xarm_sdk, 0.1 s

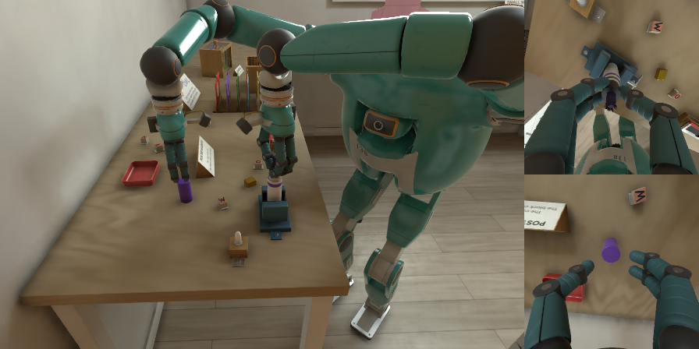R 592 -265 97, 0 0 -100, 49 87 0, 47, tips 0 -33 146, 12 32 147, -12 32 147. L 473 -74 136, 0 0 -100, -23 -97 0, 12, tips 0 17 144, 12 -11 146, -12 -14 146. Base. Camera 867 296 501, -57 -59 -58, -72 69 0
right.set_servo_cartesian([592.3, -265.4, 96.8, 179.9, 0.1, 150.8])
right.set_gripper_position(320)
right.move_thumb(0.0, -32.8, 145.8)
right.move_index(11.5, 31.7, 146.9)
right.move_middle(-11.5, 31.7, 146.7)
left.set_servo_cartesian([472.8, -74.1, 136.4, -180.0, -0.1, -13.1])
left.set_gripper_position(83)
left.move_thumb(0.0, 16.9, 144.5)
left.move_index(11.5, -10.9, 145.8)
left.move_middle(-11.5, -14.3, 146.4)
base.move(0.0, 0.0, 0.0)

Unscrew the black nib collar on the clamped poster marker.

right.set_servo_cartesian([591.8, -265.4, 97.0, 179.9, 0.1, 150.8])
right.set_gripper_position(323)
right.move_thumb(0.0, -32.7, 145.9)
right.move_index(11.5, 32.1, 147.0)
right.move_middle(-11.5, 32.1, 146.7)
left.set_servo_cartesian([469.5, -75.6, 136.3, -179.9, -0.2, 14.9])
left.set_gripper_position(2)
left.move_thumb(0.0, -15.9, 125.5)
left.move_index(11.5, 15.1, 131.8)
left.move_middle(-11.5, 14.7, 131.4)
base.move(-0.1, 0.0, 0.0)
